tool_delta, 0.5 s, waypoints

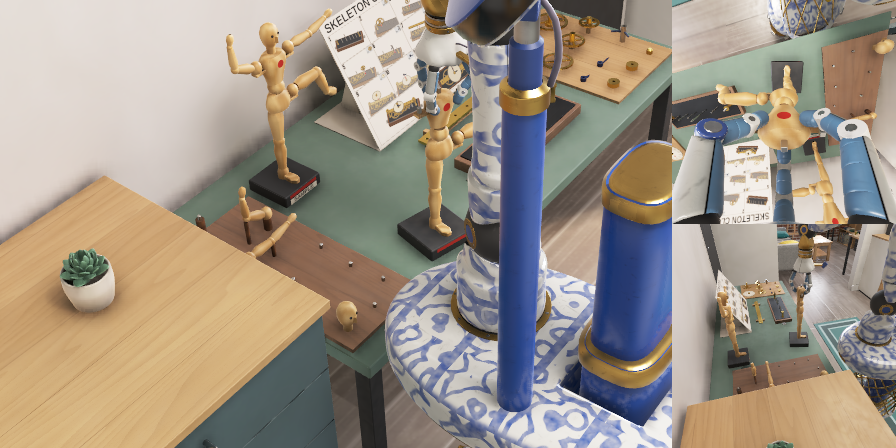R 105 1058 1538, -3 100 2, -99 -3 -10, 42, tips 0 -28 146, 25 14 146, -27 16 146. Base. Camera 2121, -5 65 75, 100 8 0

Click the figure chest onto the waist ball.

R501500515500500500484t500526487i468481479m534479478 B500500500
